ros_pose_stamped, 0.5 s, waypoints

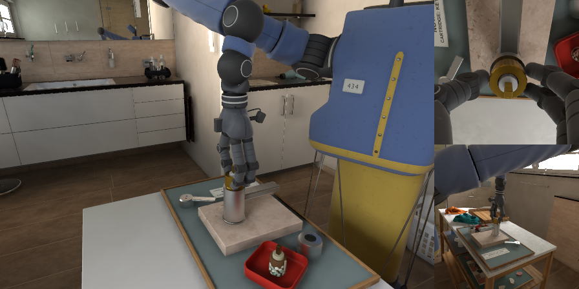R 604 -155 911, -1 0 -100, 37 93 0, 45, tips 0 -34 176, 15 33 178, -15 34 178. Camera 1078 259 1231, -66 -66 -35, -70 71 -1
pose: {position: {x: 0.6036, y: -0.1548, z: 0.9113}, orientation: {x: -0.191, y: -0.982, z: 0.001, w: 0.004}}
gripper: {position: 0.0455}
thumb: {thumb_x: 0.0000, thumb_y: -0.0342, thumb_z: 0.1763}
index: {index_x: 0.0152, index_y: 0.0334, index_z: 0.1781}
middle: {middle_x: -0.0152, middle_y: 0.0341, middle_z: 0.1779}

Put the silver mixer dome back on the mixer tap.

pose: {position: {x: 0.5940, y: -0.1208, z: 0.9738}, orientation: {x: 0.015, y: -0.999, z: 0.035, w: -0.031}}
gripper: {position: 0.0816}
thumb: {thumb_x: 0.0000, thumb_y: -0.0532, thumb_z: 0.1763}
index: {index_x: 0.0152, index_y: 0.0514, index_z: 0.1780}
middle: {middle_x: -0.0152, middle_y: 0.0511, middle_z: 0.1779}
